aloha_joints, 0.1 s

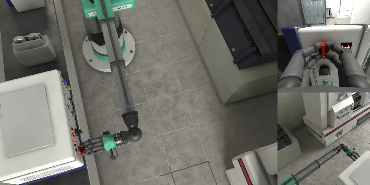R joints 2 253 255 -89 -87 91, 1040 -281 836, 1 -100 -2, -2 -2 100, 4, tips 18 -11 146, 18 9 146, -18 9 146, -18 -9 146. Torso joints 509. Camera 1322 -99 2048, -37 11 -92, 27 96 0
[0.035, 0.253, 0.255, -1.555, -1.526, 1.590, 0.04, 0.018, -0.011, 0.146, 0.018, 0.009, 0.146, -0.018, 0.009, 0.146, -0.018, -0.009, 0.146, 0.509]

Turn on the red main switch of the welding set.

[0.032, 0.253, 0.255, -1.559, -1.531, 1.588, 0.05, 0.018, -0.013, 0.146, 0.018, 0.011, 0.146, -0.018, 0.011, 0.146, -0.018, -0.011, 0.146, 0.508]
